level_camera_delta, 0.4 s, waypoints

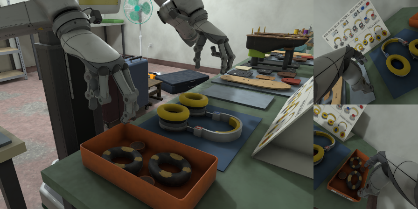R -90 181 407, 0 100 0, 79 0 -62, 79, tips 11 3 134, 25 99 136, 7 99 135, -11 43 71. L 173 185 740, -1 100 0, -79 0 62, 79, tips 11 -4 134, 26 -99 136, 7 -99 135, -11 -44 71. Base. Camera 310, 0 39 92, 100 0 0

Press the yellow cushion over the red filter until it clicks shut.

R500500500500500500501t500500500i500500500m500500500r500500499 L511496516501500500500t500500500i500500500m500501500r500500500 B500500500
